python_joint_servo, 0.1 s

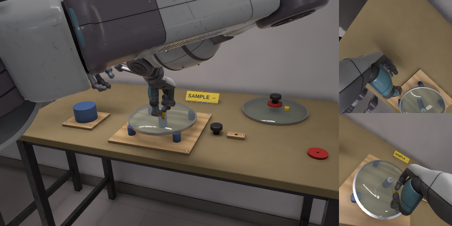R joints -48 129 56 120 50 -65 94, 687 -213 88, -6 0 -100, 98 -20 -6, 3, tips 24 41 134, 27 73 136, 8 56 80. L joints 116 36 -95 80 106 -75 116, 811 69 152, -22 -79 -57, -15 -55 82, 43, tips 21 -27 153, 30 -89 155, 6 -90 154. Torso joints 434. Camera -171 -568 525, 85 33 -42, 34 -94 -5
right.servo_j([-0.830, 2.250, 0.975, 2.097, 0.864, -1.130, 1.648])
right.gripper.move(0.003)
right.move_thumb(0.024, 0.041, 0.134)
right.move_index(0.027, 0.073, 0.136)
right.move_middle(0.008, 0.056, 0.080)
left.servo_j([2.027, 0.632, -1.660, 1.397, 1.858, -1.317, 2.018])
left.gripper.move(0.043)
left.move_thumb(0.021, -0.027, 0.153)
left.move_index(0.030, -0.089, 0.155)
left.move_middle(0.006, -0.090, 0.154)
torso.move(0.434)

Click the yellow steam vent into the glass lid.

right.servo_j([-0.838, 2.253, 0.972, 2.093, 0.854, -1.126, 1.656])
right.gripper.move(0.001)
right.move_thumb(0.025, 0.046, 0.132)
right.move_index(0.028, 0.068, 0.133)
right.move_middle(0.009, 0.056, 0.080)
left.gripper.move(0.042)
left.move_thumb(0.022, -0.027, 0.153)
left.move_middle(0.006, -0.091, 0.154)
